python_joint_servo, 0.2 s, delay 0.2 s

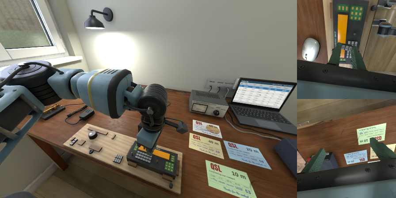R joints 143 67 -81 122 -70 107 -122, 412 -317 194, 0 0 -100, 0 100 0, 110. L joints 142 28 -99 114 -78 83 -15, 447 83 89, 0 1 -100, -99 16 0, 25. Torso joints 264. Base. Camera 242 28 436, 80 26 -53, 31 -95 0
right.servo_j([2.499, 1.177, -1.414, 2.127, -1.230, 1.873, -2.130])
right.gripper.move(0.110)
left.servo_j([2.471, 0.490, -1.732, 1.990, -1.364, 1.453, -0.261])
left.gripper.move(0.025)
torso.move(0.264)
base.move(0.000, 0.000, 0.000)

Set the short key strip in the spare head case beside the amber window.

right.servo_j([2.493, 1.179, -1.418, 2.129, -1.234, 1.867, -2.131])
left.servo_j([2.440, 0.260, -1.755, 1.804, -1.372, 1.407, -0.085])
left.gripper.move(0.022)
torso.move(0.266)
